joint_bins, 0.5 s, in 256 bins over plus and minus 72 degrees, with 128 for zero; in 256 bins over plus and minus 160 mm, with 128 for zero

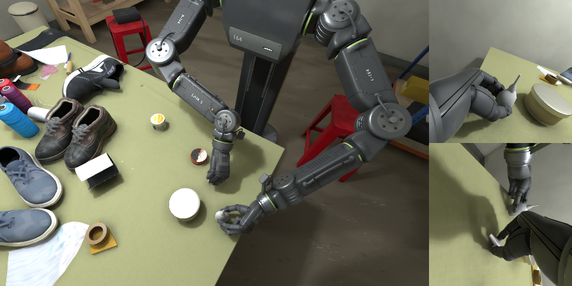R joints 69 4 -97 84 25 -66 42, 533 104 13, 31 -29 -91, 69 72 1, 3, tips 13 28 105, 13 51 107, 5 37 62, -9 34 55, -18 33 50. L joints 56 51 -87 82 115 6 30, 625 194 27, 30 -83 -47, -94 -34 0, 18, tips 13 -22 105, 20 -52 105, 5 -53 105, -8 -36 47, -18 -35 43. Torso joints 597. Camera 774 231 624, -49 -27 -83, -53 85 4

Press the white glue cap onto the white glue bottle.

128 128 128 128 128 128 128 2 129 133 126 129 123 126 128 128 126 128 128 127 128 128 126 128 128 128 128 128 128 128 12 128 128 128 128 128 128 128 128 128 128 128 128 128 128 128 128
